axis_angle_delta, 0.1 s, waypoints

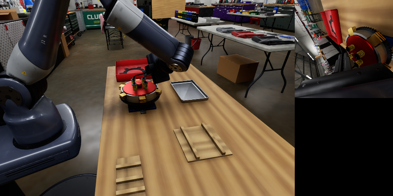R 486 21 967, -8 86 -50, 1 -50 -87, 4. Base. Camera 199 -563 1228, 38 77 -51, 89 -46 -4

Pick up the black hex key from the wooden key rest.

position: 0.0 -0.2 -0.2; rotation: -0.33 0.27 -0.90 1.6; gripper: 0.0
base: 0.0 0.0 0.0
